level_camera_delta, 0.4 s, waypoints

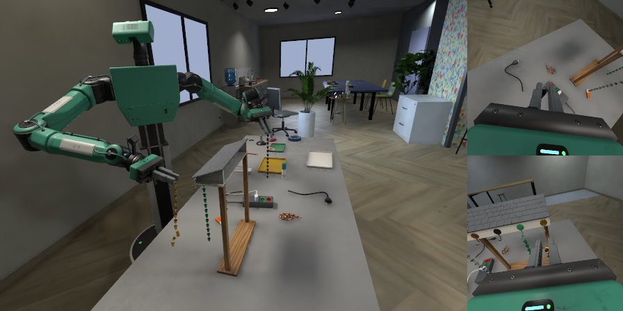R -205 322 676, 90 29 -32, -34 -1 -94, 14. L 150 305 1128, 33 74 -59, -88 0 -48, 14. Base. Camera 1433, -2 35 94, 100 5 0

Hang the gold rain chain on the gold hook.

R527499484499500500494 L501500500500500500494
